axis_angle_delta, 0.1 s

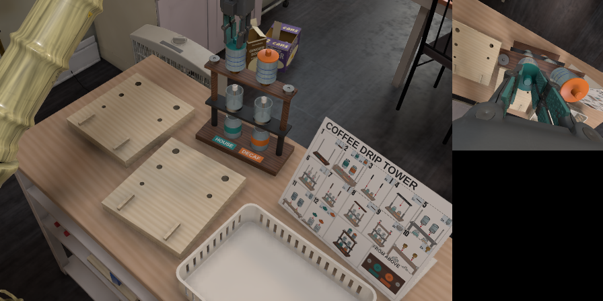R 891 -469 1275, 0 0 -100, -19 -98 0, 27. Base. Camera -210 -840 2089, 63 22 -75, 35 -94 2

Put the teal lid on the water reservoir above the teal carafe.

position: -0.2 0.0 2.6; gripper: 6.7
base: 0.0 0.0 0.0
